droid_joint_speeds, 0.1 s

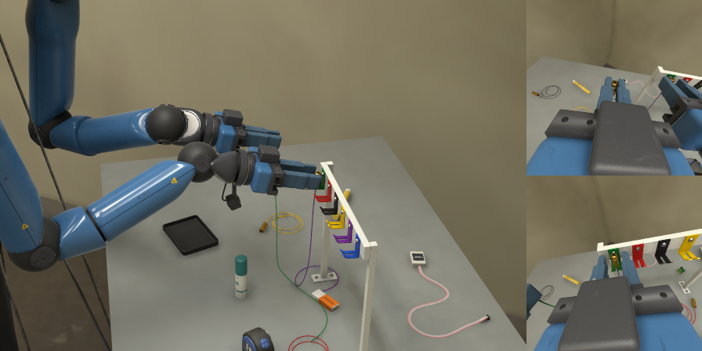R joints -39 7 103 -28 -39 27, 585 114 1124, 90 36 -26, 37 -93 0, 28. L joints -19 -19 131 -51 -55 48, 493 223 1136, 90 36 -26, 37 -93 0, 10. Torso joints 799. Base. Camera 721 -1187 1929, -15 84 -52, 98 18 0

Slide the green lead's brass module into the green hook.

[0.01, 0.03, -0.02, 0.02, 0.00, -0.02, 0.70, 0.00, 0.00, 0.00, 0.00, 0.00, 0.00, 1.00, 0.000, 0.000, 0.000, 0.00]
